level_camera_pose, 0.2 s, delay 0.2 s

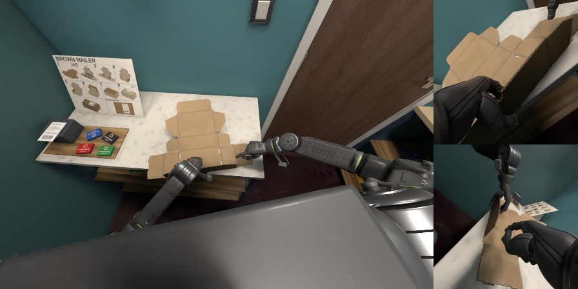R 143 616 290, -22 97 4, -96 -23 16, 0, tips 27 66 79, 24 92 102, 5 34 53, -8 32 49, -19 32 46. L -86 652 241, 0 100 -9, -6 -9 -99, 36, tips 13 -17 104, 18 -69 105, 3 -63 105, -10 -59 102, -23 -61 92. Base. Camera 669, 0 86 51, 100 0 0
R536654323478597504404477516000t500500500i500500500m500500500r500500500l500500500 L479663310500600491494491401036t500500500i500500500m500500500r500500500l500500500 B500500500

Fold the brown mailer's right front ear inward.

R534664315469595501405469503000l500500501 L478665310499599488494488401033t500499500i499505500r500499500
